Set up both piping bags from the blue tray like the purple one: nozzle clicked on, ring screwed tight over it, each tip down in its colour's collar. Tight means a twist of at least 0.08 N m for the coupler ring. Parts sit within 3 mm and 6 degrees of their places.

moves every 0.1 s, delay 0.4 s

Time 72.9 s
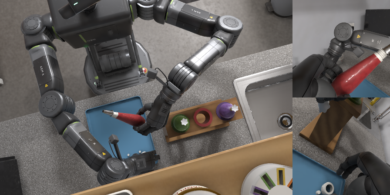C579 R497733234500600500598500518039t515520624i524574626m506574626r490540566l478539559e420698280 L492700267437576485506524597030t514474624i521427625m504430625r488440624l473440609e573701352

R497515502500508500500
R497522502500506499500
R498524501
R499519501
R499511501
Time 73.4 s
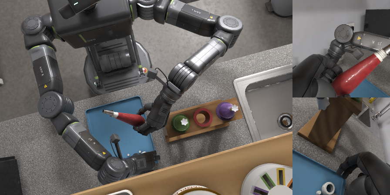C579 R497735234499600500599501514039t515520624i524574626m506574626r490540566l478539559e419699279 L492700267437576485506524597030t514474624i521427625m504430625r488440624l473440609e573701352

hold
hold
hold
hold
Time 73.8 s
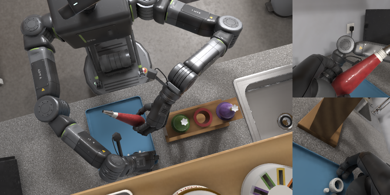C579 R497744234500600500599500510039t515520624i524574626m506574626r490540566l478539559e413705277 L492700267437576485506524597030t514474624i521427625m504430625r488440624l473440609e573701352

hold
R498498502
hold
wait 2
Rt500504500i500496500m500495500
